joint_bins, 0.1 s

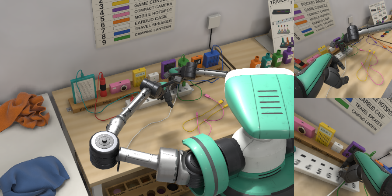R joints 91 17 -89 66 45 -59 69, 706 -30 54, 12 8 -99, 99 -10 11, 0, tips 14 38 124, 16 55 125, 7 45 63, -10 43 56, -22 42 51. L joints 110 61 -95 117 89 -47 46, 498 83 172, -14 -39 -91, -94 35 0, 13, tips 15 -27 124, 15 -67 125, 6 -43 74, -10 -40 66, -22 -39 60. Torso joints 199. Base. Camera -596 688 1324, 67 -31 -67, -41 -91 1

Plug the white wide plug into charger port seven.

129 129 129 130 128 126 128 0 127 119 133 126 138 134 128 128 130 128 127 130 129 128 130 128 128 128 129 128 128 129 35 128 128 128 128 128 128 128 128 128 128 128 128 128 128 128 128 128 128 128
